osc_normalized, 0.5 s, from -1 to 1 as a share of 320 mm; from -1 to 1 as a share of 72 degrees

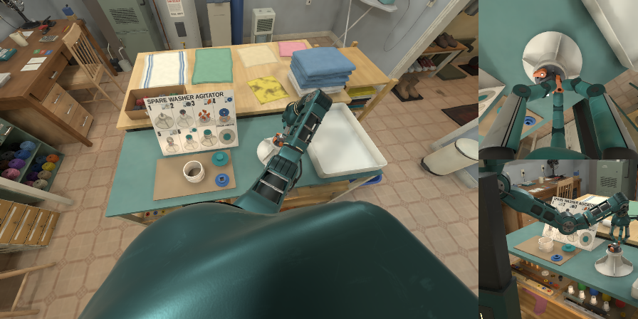R 393 -481 173, 0 0 -100, -99 11 0, 11, tips 0 -12 152, 13 8 152, -12 7 152. Camera 87 -35 767, 43 -26 -86, -51 -86 0

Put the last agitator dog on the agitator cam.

[-0.002, -0.001, -0.036, 0.000, 0.000, 0.000, 1.00, 0.000, -0.003, 0.003, 0.006, 0.003, 0.005, -0.006, 0.006, 0.001]
